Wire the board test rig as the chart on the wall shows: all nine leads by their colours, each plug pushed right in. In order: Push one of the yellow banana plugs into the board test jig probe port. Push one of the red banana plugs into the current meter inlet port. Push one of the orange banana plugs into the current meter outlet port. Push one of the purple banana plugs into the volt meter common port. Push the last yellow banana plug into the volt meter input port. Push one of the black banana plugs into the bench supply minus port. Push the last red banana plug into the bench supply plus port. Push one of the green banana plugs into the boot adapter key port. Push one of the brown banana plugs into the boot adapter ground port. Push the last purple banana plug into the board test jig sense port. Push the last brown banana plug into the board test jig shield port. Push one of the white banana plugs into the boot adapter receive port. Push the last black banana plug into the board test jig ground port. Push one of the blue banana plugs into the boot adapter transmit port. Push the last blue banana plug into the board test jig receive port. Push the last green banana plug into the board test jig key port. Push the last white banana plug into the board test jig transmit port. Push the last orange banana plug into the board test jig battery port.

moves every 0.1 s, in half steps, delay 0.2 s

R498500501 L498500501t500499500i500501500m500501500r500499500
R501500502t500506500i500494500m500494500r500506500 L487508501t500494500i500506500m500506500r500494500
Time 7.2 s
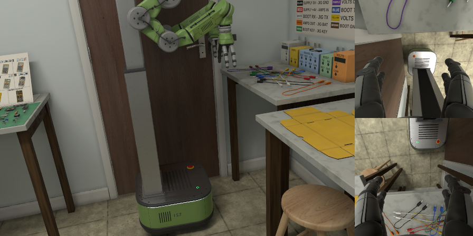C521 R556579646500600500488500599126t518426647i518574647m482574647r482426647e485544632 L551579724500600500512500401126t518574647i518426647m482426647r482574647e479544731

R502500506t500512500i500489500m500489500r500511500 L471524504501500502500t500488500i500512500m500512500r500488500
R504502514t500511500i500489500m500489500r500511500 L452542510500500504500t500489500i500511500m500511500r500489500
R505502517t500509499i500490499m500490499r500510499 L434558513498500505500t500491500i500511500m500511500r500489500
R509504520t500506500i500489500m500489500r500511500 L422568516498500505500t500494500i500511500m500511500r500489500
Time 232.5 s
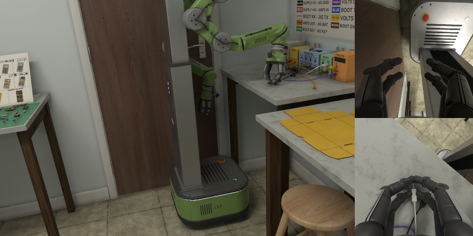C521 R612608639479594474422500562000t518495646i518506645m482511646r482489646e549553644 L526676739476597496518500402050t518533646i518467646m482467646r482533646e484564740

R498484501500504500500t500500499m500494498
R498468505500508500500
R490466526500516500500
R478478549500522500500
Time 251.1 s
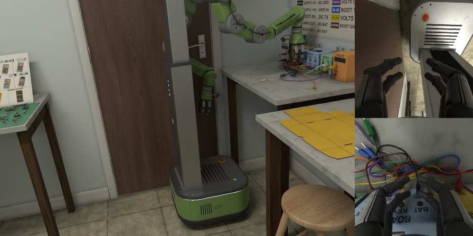C521 R665598705500600500489500599014t518484646i518514646m482515646r482485646e598551670 L527676739476597495518500402050t518533646i518467646m482467646r482533646e484564740

R472492440499590503500
R471496438499590503500e467502469 Le502500499
R471500438498590501500e461492467 Le502500499
R469502439498590501500e460492467 Le501500502
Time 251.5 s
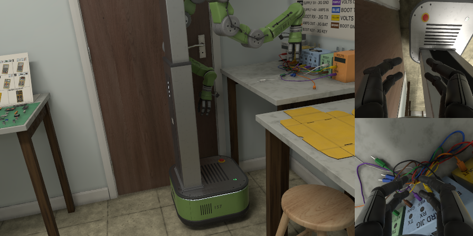C521 R658593691500600500556500583021t518482647i518519647m482518646r482481647e592555663 L526676739476597496518500402050t518533646i518467646m482467646r482533646e484564740

R469502439500588500500e463496470
R472504440500588500500e463498470 Le504498500
R472508440499588503500
R473514442499590503500
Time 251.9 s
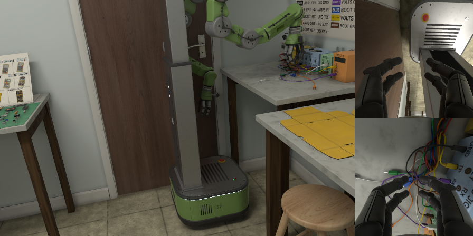C521 R652594678501600500595499532021t518482647i518519647m482518646r482481647e583554656 L526676739476597496518500402050t518533646i518467646m482467646r482533646e485564740

R476520449500590500500
R479530457498584501500
R486538473498566501500
R495540489500546500500
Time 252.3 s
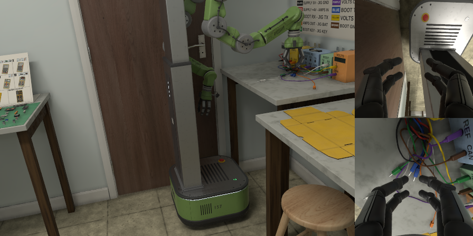C521 R647597667500600500595500467021t518482647i518519647m482518646r482481647e576558651 L526676739476597496518500402050t518533646i518467646m482467646r482533646e485564740

R499526498500524500500
hold
hold
R498498501
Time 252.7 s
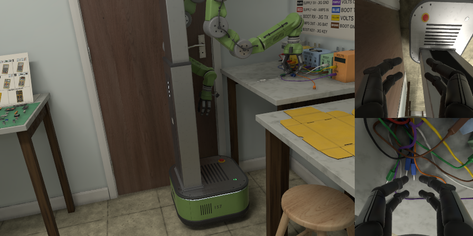C521 R646604664500600500581500442021t518482647i518519647m482518646r482481647e574564649 L526676739476597496518500402050t518533646i518467646m482467646r482533646e485563740

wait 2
R498500501
R499500503
hold
R500498500
hold
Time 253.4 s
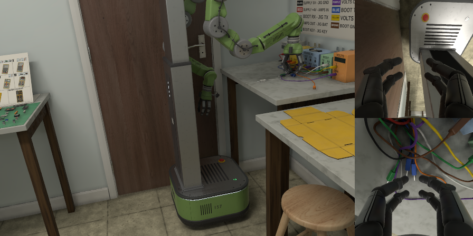C521 R646604665500600500581500442021t518482647i518519647m482518646r482481647e574564649 L526676739476597496518500402050t518533646i518467646m482467646r482533646e485564740

hold
R492512486500498500500t500501500i500498500m500499500r500502500
R487524475500494500500t500507498i500490497m500491498r500510497
R489530481t500502500i500498500m500499500r500502500
R497524493t500505499i500493498m500494498r500507498
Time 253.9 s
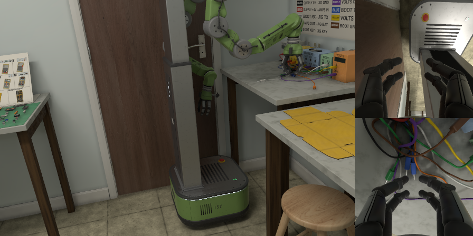C521 R645606663500600500582500443019t518483646i518517647m482517646r482483647e574565649 L526676739476597496518500402050t518533646i518467646m482467646r482533646e485563740

R502516506t500498501i500503501m500502501r500497501
R508506514
R511500519
R511500521
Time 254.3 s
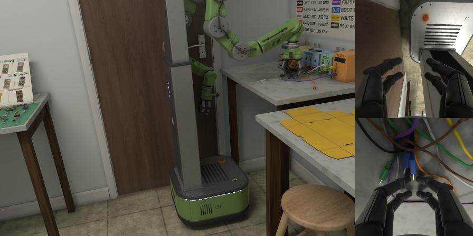C521 R645610662500600500583500444011t518486646i518513646m482514646r482487646e572567648 L526676739476597496518500402050t518533646i518467646m482467646r482533646e485563740

R508500514
hold
hold
R503500503t500502500i500498500m500498500r500502500
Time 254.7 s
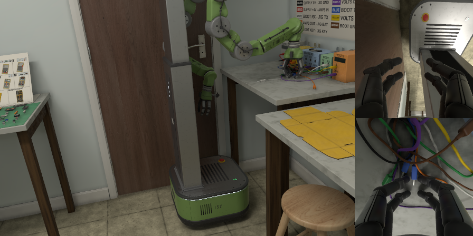C521 R647610666500600500583500444015t518485646i518515646m482515646r482484646e574567650 L526676739476597496518500402050t518533646i518467646m482467646r482533646e485563740

R508500508t500505500i500496500m500496500r500504500
Rm500496500r500504500
Rt500505500i500496500m500496500r500504500
Rt500499500i500501500m500496500r500504500
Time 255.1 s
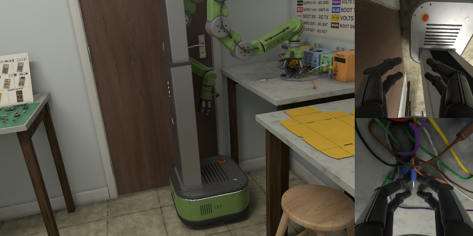C521 R648610667500600500583500444011t518487647i518514646m482513646r482487646e575566650 L526676739476597496518500402050t518533646i518467646m482467646r482533646e485564740

Rm500496500r500504500
Rm500495500r500504500
R499500498m500495500r500505500
R492496491m500495500r500505500
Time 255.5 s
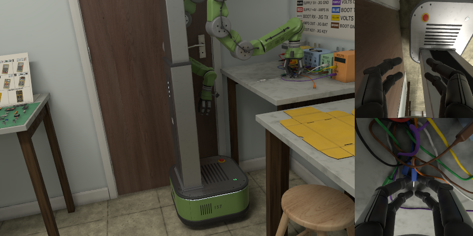C521 R648610667500600500583500444011t518487647i518514647m482508646r482491646e576566650 L526676739476597496518500402050t518533646i518467646m482467646r482533646e485564740

R483494481m500495500r500505500
R475490467m500494499r500506499
R469488459t500506498i500492498m500490496r500510496
R466490456t500517492i500476489m500475485r500525485
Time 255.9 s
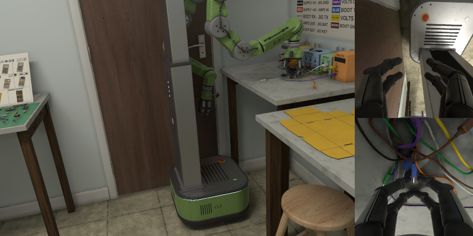C521 R646609664500600500583500444012t518487647i518514647m482506648r482493648e574567649 L526676739476597496518500402050t518533646i518467646m482467646r482533646e485564740

R466494458t500504500i500497500m500494498r500506498
R479498472t500500502i500501502m500499499r500502499
R492500491t500500502i500500502
Rt500503501i500497501
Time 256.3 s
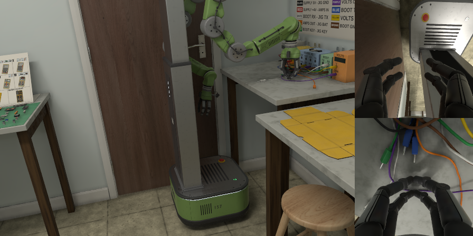C521 R639608655500600500583500444000t518493645i518507645m482506648r482494648e567567646 L526676739476597496518500402050t518533646i518467646m482467646r482533646e485564740

Ri500496501
Rt500510495i500486493m500482491r500518491
Rt500513493i500482490m500479489r500520489
Rt500506497i500491496m500489495r500511495
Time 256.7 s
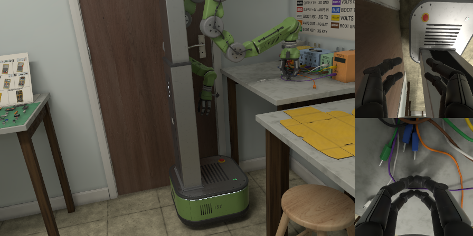C521 R639608655500600500583500444000t518494647i518506647m482506647r482494647e566567646 L526676739476597496518500402050t518533646i518467646m482467646r482533646e485563740

R503500503t500503499i500496498m500493497r500506497
R515500513t500498499i500501499m500499498r500500498
R526500526t500490500i500508500m500509499r500491499
R533500531t500486500i500513500m500514500r500486500
R532504528
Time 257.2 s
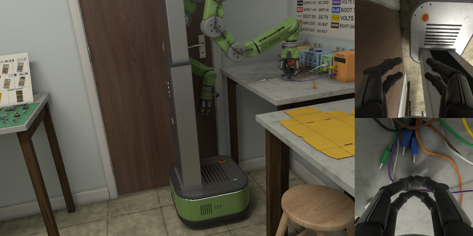C521 R641608657500600500583500444000t518493646i518507646m482506647r482493646e567567646 L526676739476597496518500402050t518533646i518467646m482467646r482533646e485563740

R521510519t500495500
R513512514r500498500
R506508515
R503502516
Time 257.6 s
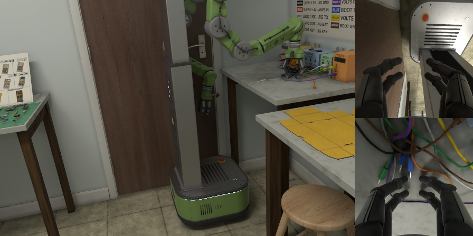C521 R647610662499600500583500444023t518481646i518519646m482519647r482480647e574567649 L526676739476597496518500402050t518533646i518467646m482467646r482533646e485563740

R499500518i500499500m500499500r500501500
R499500518
R505500515
R507500512
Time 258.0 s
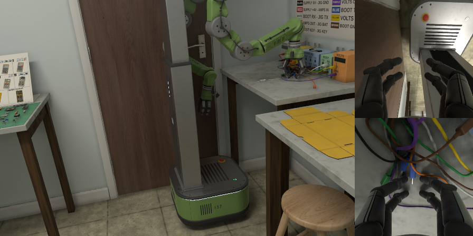C521 R647610665500600500583500444024t518481646i518520646m482519647r482481647e575567650 L526676739476597496518500402050t518533646i518467646m482467646r482533646e485563740

R506500508
Rm500501500
R500500500
hold
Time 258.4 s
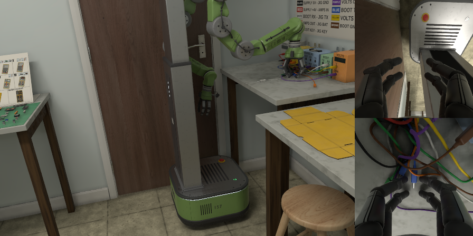C521 R649610668500600500583500444023t518481646i518519646m482518647r482481647e576566651 L526676739476597496518500402050t518533646i518467646m482467646r482533646e485563740

hold
Rt500503500i500497500m500497500r500503500
R501500497t500505500i500495500m500495500r500505500
Rr500505500
Rt500505500i500495500m500495500r500505500
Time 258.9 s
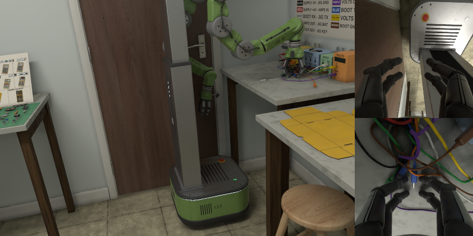C521 R649610668500600500583500444022t518481646i518519646m482518647r482482647e576566651 L526676739476597496518500402050t518533646i518467646m482467646r482533646e485563740

Rt500505500i500495500m500495500r500505500
Rt500505500i500495500m500495500r500505500
R498502501t500499500i500499500m500495500r500505500
Rt500499500m500495500r500505500
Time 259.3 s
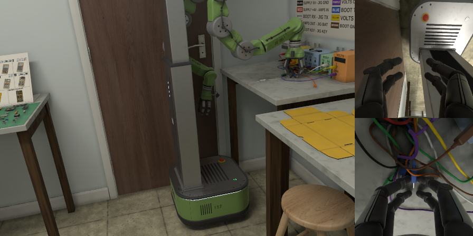C521 R649610667500600500583500444010t518488647i518513647m482512647r482488647e577566651 L526676739476597496518500402050t518533646i518467646m482467646r482533646e485563740

Rm500495500r500505500
Rm500495500r500506500
Rm500494500r500506500
Rm500493499r500507499
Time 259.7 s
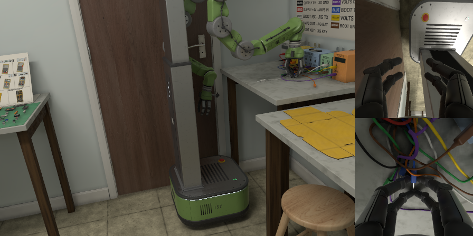C521 R649610667500600500583500444011t518487647i518514647m482507647r482493647e577566650 L526676739476597496518500402050t518533646i518467646m482467646r482533646e485563740

Rt500512495i500483493m500483491r500517491
Rt500523489i500468483m500468479r500532479
Rt500530482i500459472m500458467r500542467
Rm500459468r500541468
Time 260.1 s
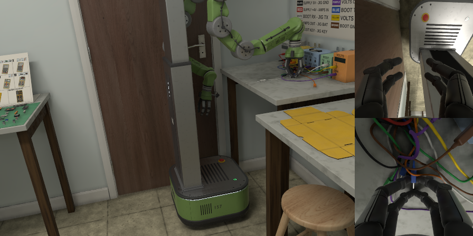C521 R649610668500600500583500444008t518488647i518512647m482506648r482494648e577566651 L526676739476597496518500402050t518533646i518467646m482467646r482533646e485563740

hold
R496500495
R490496487
R483494477
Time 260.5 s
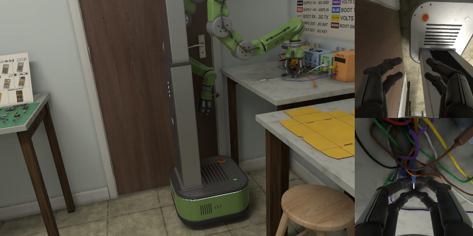C521 R649610668500600500583500444005t518490646i518511646m482505647r482496647e577566651 L526676739476597496518500402050t518533646i518467646m482467646r482533646e485564740

R475492467
R466492458
R461490451
R467494460e467494488 Le500502500
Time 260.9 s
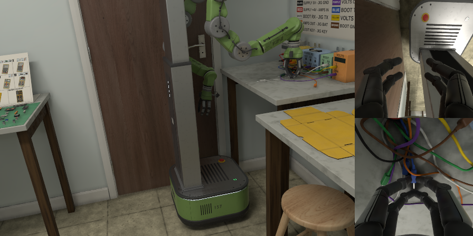C521 R645609662500600500583500444005t518490646i518511646m482505647r482496647e573567649 L526676739476597496518500402050t518533646i518467646m482467646r482533646e485564740

R482498478
hold
hold
hold
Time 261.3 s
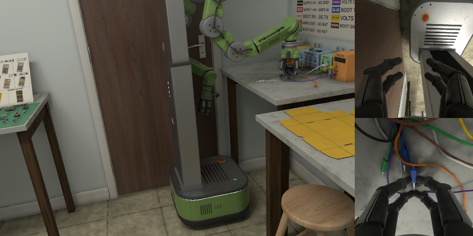C521 R640608656500600500583500444005t518490646i518511646m482505647r482496647e566567646 L526676739476597496518500402050t518533646i518467646m482467646r482533646e485564740

hold
hold
hold
hold
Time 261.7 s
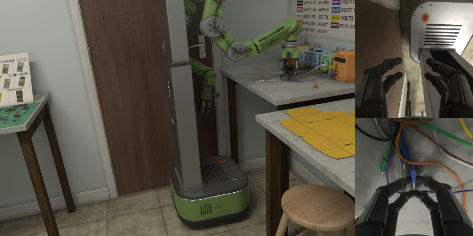C521 R640608656500600500583500444005t518490646i518511646m482505647r482496647e566566646 L526676739476597496518500402050t518533646i518467646m482467646r482533646e485564740

hold
hold
hold
hold
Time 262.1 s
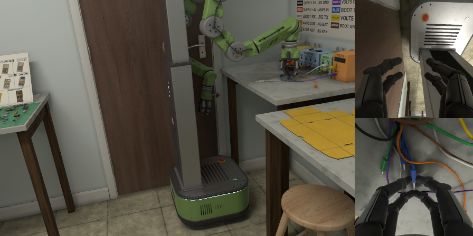C521 R640608656500600500583500444005t518490646i518511646m482505647r482496647e566566646 L526676739476597496518500402050t518533646i518467646m482467646r482533646e485564740

hold
hold
hold
hold
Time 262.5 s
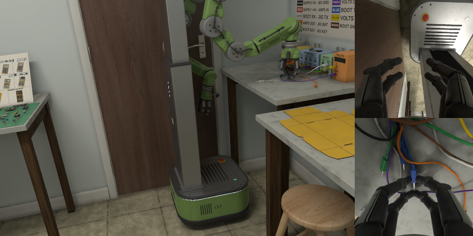C521 R640608656500600500583500444005t518490646i518511646m482505647r482496647e566566646 L526676739476597496518500402050t518533646i518467646m482467646r482533646e485564740

hold
hold
hold
hold
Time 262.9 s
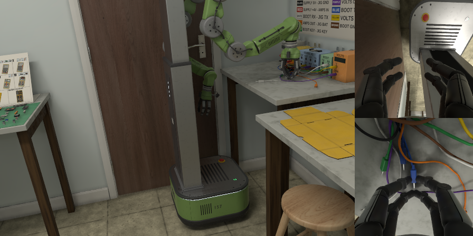C521 R640608656500600500583500444005t518490646i518511646m482505647r482496647e566566646 L526676739476597496518500402050t518533646i518467646m482467646r482533646e485564740

hold
hold
hold
hold
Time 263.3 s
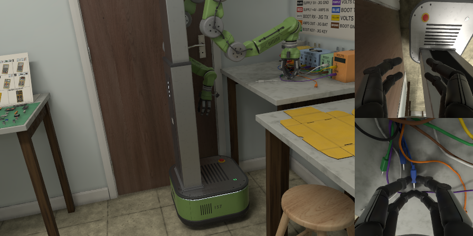C521 R640608656500600500583500444005t518490646i518511646m482505647r482496647e566566646 L526676739476597496518500402050t518533646i518467646m482467646r482533646e485564740

hold
hold
hold
hold
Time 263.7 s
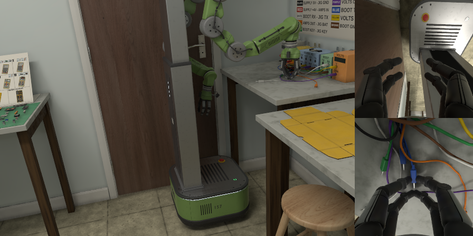C521 R640608656500600500583500444005t518490646i518511646m482505647r482496647e566566646 L526676739476597496518500402050t518533646i518467646m482467646r482533646e485564740

hold
hold
hold
hold
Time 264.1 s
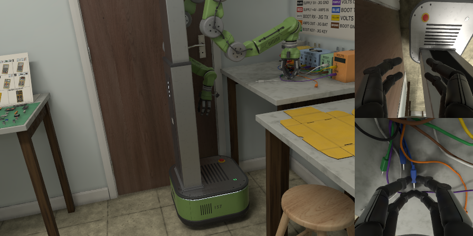C521 R640608656500600500583500444005t518490646i518511646m482505647r482496647e566566646 L526676739476597496518500402050t518533646i518467646m482467646r482533646e485564740

hold
hold
hold
hold
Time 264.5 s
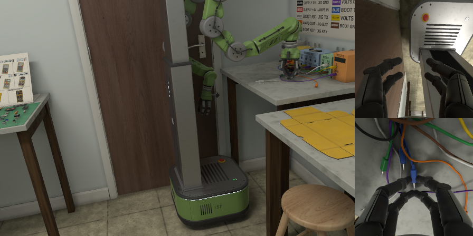C521 R640608656500600500583500444005t518490646i518511646m482505647r482496647e566566646 L526676739476597496518500402050t518533646i518467646m482467646r482533646e485564740

hold
hold
hold
hold
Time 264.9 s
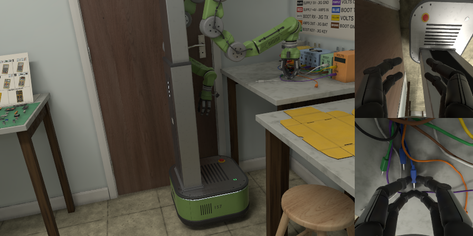C521 R640608656500600500583500444005t518490646i518511646m482505647r482496647e566566646 L526676739476597496518500402050t518533646i518467646m482467646r482533646e485564740

hold
hold
hold
hold
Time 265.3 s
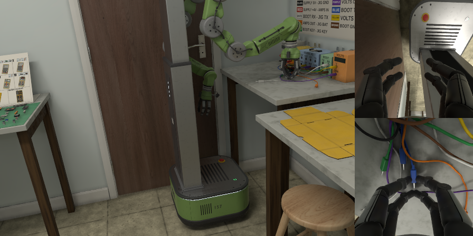C521 R640608656500600500583500444005t518490646i518511646m482505647r482496647e566566646 L526676739476597496518500402050t518533646i518467646m482467646r482533646e485564740

hold
hold
hold
hold
